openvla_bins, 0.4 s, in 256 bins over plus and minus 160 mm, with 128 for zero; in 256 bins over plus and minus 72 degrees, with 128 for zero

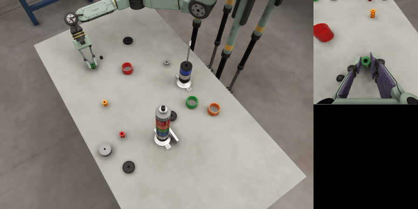R -355 -224 1337, 35 87 34, -88 43 -20, 24. Base. Camera 1117, -1 -45 -89

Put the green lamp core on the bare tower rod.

131 122 115 128 128 127 37 128 128 128
